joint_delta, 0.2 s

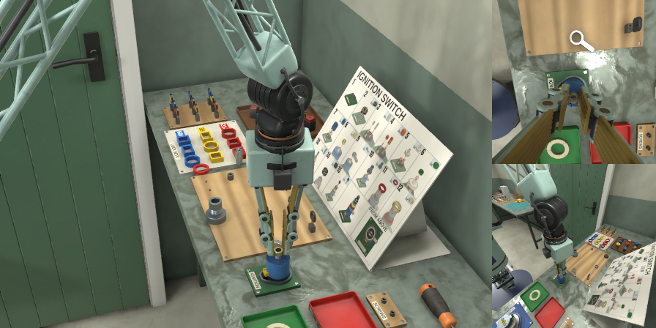R joints -23 40 113 0 26 -55, 679 275 87, 0 0 -100, 98 -22 0, 18. Torso joints 162. Base. Camera 348 -676 938, 23 80 -55, 96 -28 -2

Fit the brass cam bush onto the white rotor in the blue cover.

R500505501500493500497 B500500500
